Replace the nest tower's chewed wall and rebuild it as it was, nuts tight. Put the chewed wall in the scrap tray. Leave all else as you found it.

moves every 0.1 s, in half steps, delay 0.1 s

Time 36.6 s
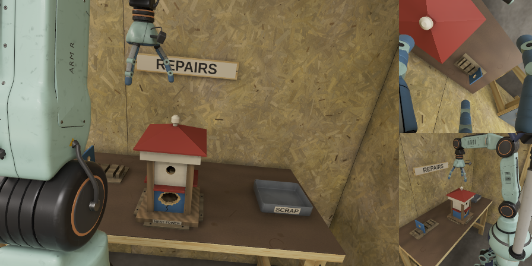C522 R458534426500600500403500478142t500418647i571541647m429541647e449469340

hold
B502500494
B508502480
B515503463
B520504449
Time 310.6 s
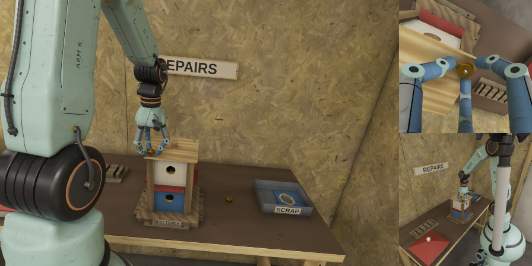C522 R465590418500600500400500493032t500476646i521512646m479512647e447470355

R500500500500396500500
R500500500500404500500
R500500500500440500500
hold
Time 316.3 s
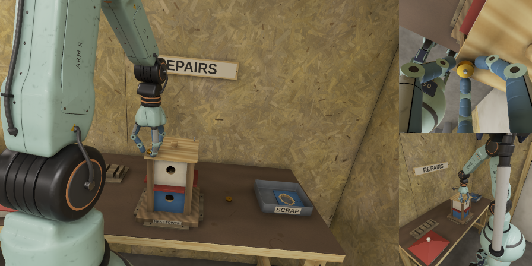C522 R465590418500600499599500513033t500476646i521512647m479512647e447470355

R500500500500392500500
R500500500500392500500
R500500500500392500500
R500500500500390500500
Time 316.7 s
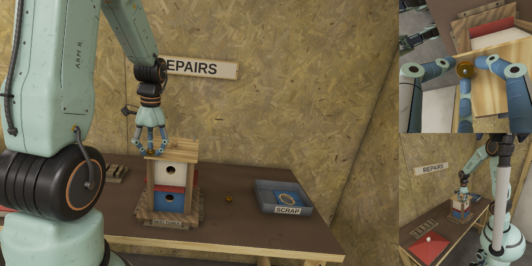C522 R465590418500600500557500582033t500476646i521512647m479512647e447469355

R500500500500394500500
R500500500498394499500
R500500500498392499500
R500500500500390500500
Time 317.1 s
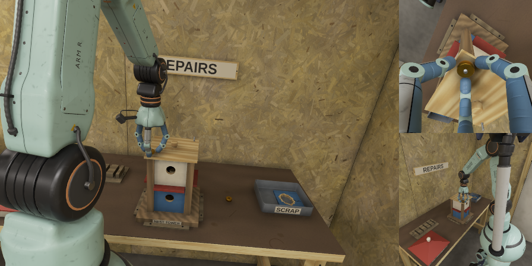C522 R465590418500600500470500595033t500476646i521512647m479512647e447470355

R500500500500392500500
R500500500500392500500
R500500500500392500500
R500500500500392500500
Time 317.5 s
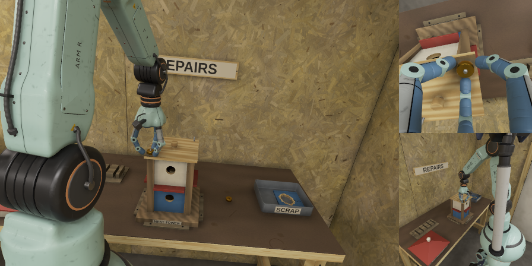C522 R465590418500600500414500552033t500476646i521512647m479512647e447469355

R500500500500392500500
R500500500500390500500
R500500500501392498500
R500500500501400498500
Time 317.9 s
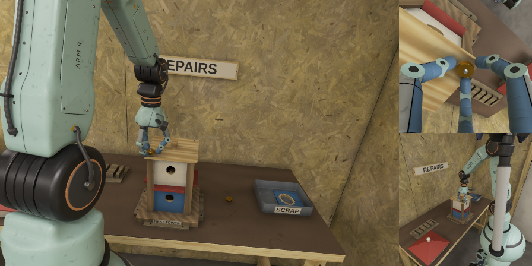C522 R465590418500600501407500464033t500476646i521512647m479512647e447469354

R500500500500438500500
hold
hold
hold
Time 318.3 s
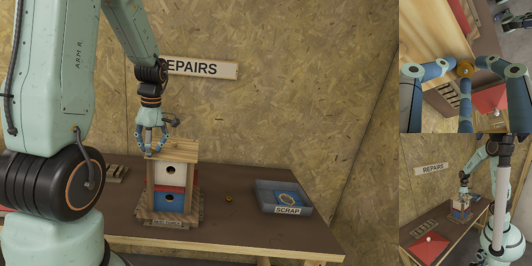C522 R465590418499600500415500447033t500476646i521512647m479512647e448469355

R500500500500472500500t500505500i495497500m505497500
R500500500500448500500
R500500500500454500500t500505500m505497500
R500498500500476500500t500505500i495497500m506497499
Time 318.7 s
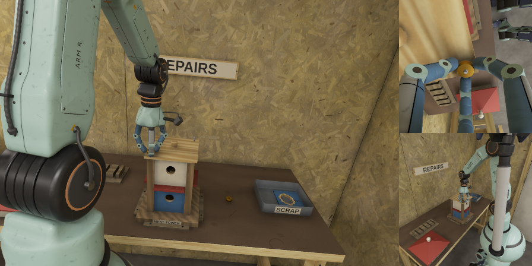C522 R465590418499600500432500426024t500480647i517510647m483510647e448469355

R500500500500528500500t500501500i499499499m502499499
R500500500500580500500t500507497i490494495m511494495
R500500500500602500500t500514493i481489489m519488489
R500500500500604500500t500519489i475487484m524485484
